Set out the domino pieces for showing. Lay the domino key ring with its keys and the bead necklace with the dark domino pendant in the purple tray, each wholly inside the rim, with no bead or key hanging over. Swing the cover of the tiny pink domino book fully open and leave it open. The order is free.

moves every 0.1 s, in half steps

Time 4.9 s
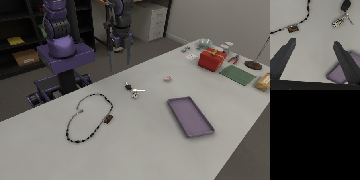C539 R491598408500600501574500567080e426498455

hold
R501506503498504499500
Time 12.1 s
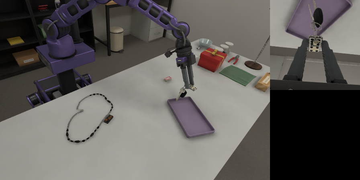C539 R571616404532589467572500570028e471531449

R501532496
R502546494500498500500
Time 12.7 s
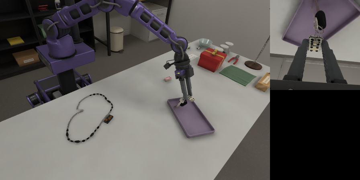C539 R572632400532589467571500570028e475540446

R506552472
R508552473
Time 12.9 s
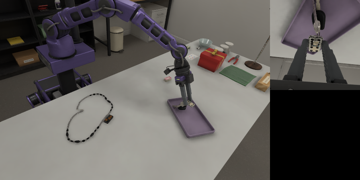C539 R572637397532589468571500570028e476544444

R508552473
R507550471
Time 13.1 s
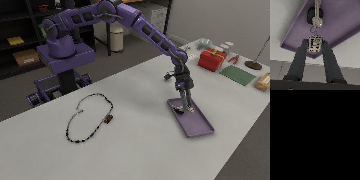C539 R573643394532589468571500570028e478549442

R509542465
R511536459
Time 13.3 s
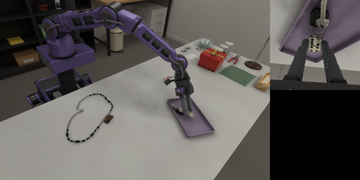C539 R574648390532589467571500570028e479555440

R512524457
R509514459
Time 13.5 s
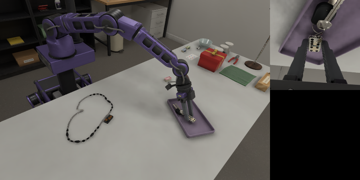C539 R575651386532589468571500570028e480561437

R508510469
R505510481
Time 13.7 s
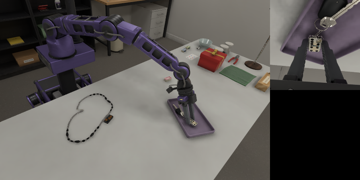C539 R576652382532589468571500570028e480566435

hold
hold
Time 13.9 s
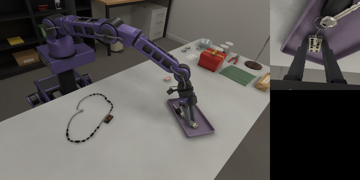C539 R577653381532589468571500570028e480568435

hold
hold
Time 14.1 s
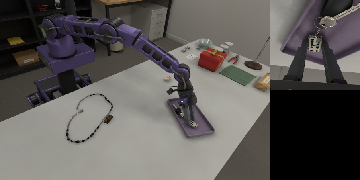C539 R577653381532589468571500570028e480567435

R500500500500500500512
hold
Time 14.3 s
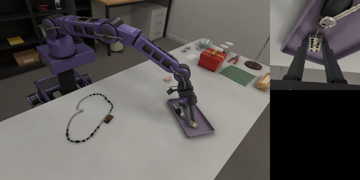C539 R577653381532589467571500570036e480567435

hold
hold
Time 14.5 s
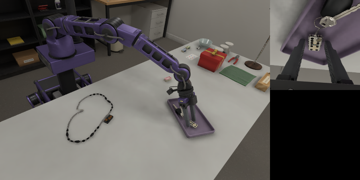C539 R577653381532589468571500570040e480567435

R500498500
R497490501
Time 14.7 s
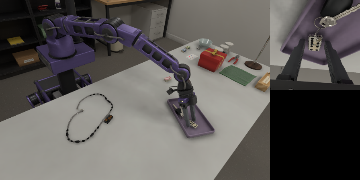C539 R577653381532589468571500570040e480567435

R497476503
R492454505502500501500
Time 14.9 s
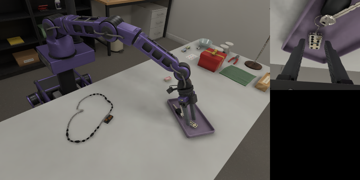C539 R576650381532589467571500570040e480565435

R480436507503500503504
R443442508511496515500
